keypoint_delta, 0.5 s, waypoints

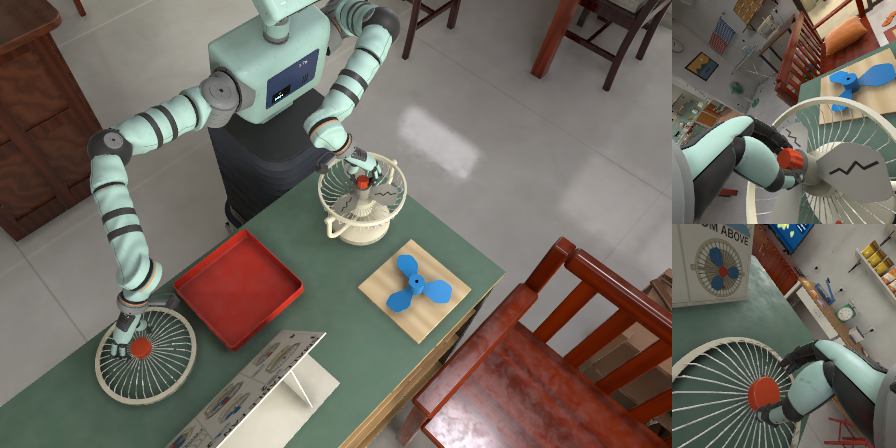R -441 1137 387, 0 100 0, -54 0 -84, 58, tips 13 4 105, 18 75 106, 3 75 106. L 75 1047 778, 0 100 1, -100 0 6, 26, tips 13 -19 105, 18 -58 106, 3 -58 106. Base. Camera 1230, 1 85 53, 100 -1 0

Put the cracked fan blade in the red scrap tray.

R500500500t500500500i500501500m500500500 L500501502518499547480500453t500504500i500494500m500494499 B500500500
